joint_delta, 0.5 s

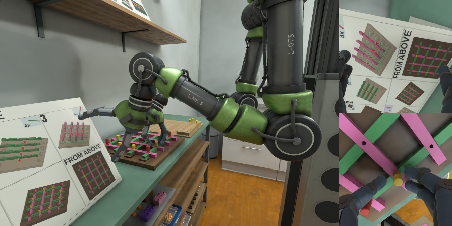R joints -32 2 106 12 -74 158, 449 23 55, -2 -7 -100, -60 -80 7, 26, tips 0 -22 146, 12 21 147, -12 21 146. L joints 12 -15 135 0 -104 0, 471 302 166, 81 17 -56, -55 -12 -83, 126, tips 0 75 145, 12 -74 147, -12 -74 147. Torso joints 663. Base. Camera 100 659 336, 40 -89 -21, -91 -41 0

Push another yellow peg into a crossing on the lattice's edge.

R562477580530438465501t500500500i500500500m500500500 L499500500500500500500 B500500500
